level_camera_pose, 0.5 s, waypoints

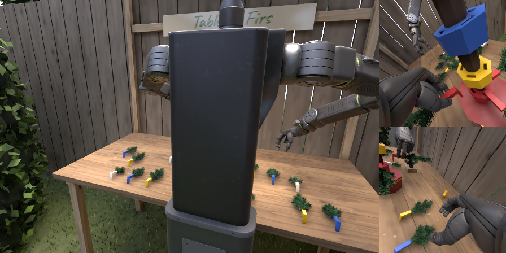R 448 385 933, -33 94 -11, -22 3 97, 45, tips 13 10 105, 20 68 105, 5 68 106, -8 34 56, -18 33 50. L 131 373 1043, -5 99 -15, -94 1 35, 7, tips 14 -27 105, 21 -46 106, 5 -47 105, -8 -36 47, -18 -35 42. Base. Camera 541, 0 29 96, 100 0 0
R612596483467594489478503597045t500500500i500500500m500500500r500500500l500500500 L533593511495599485406501535007t500500500i500500500m500500500r500500500l500500500 B500500500

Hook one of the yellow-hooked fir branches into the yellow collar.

R599604487473593476438502578045 L533593511495599485406501535000t500483494i497510496m500506497
